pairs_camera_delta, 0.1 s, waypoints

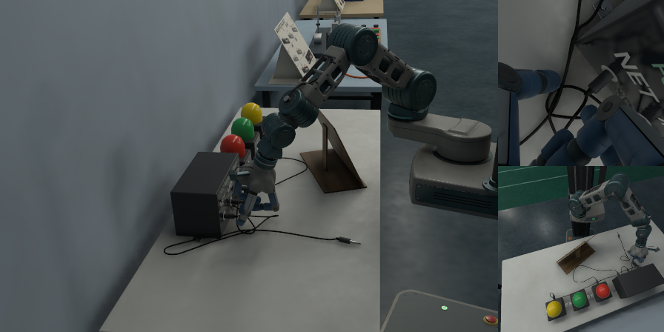R -17 125 1507, -34 82 46, 8 -46 88, 35, tips 0 -41 157, -24 0 99, 0 13 158, -21 0 125. Base. Camera 833, -6 -90 -44

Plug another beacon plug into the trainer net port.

position x=+21 y=-16 z=-15 rotation rx=+6.9 ry=-12.6 rz=-13.2 grip=-1 thumb thumb_x=+0 thumb_y=+0 thumb_z=+0 index index_x=+0 index_y=+0 index_z=+0 middle middle_x=+0 middle_y=-2 middle_z=-1 ring ring_x=+1 ring_y=+0 ring_z=+0 | base forward=+0 left=+0 turn_left=-0.1
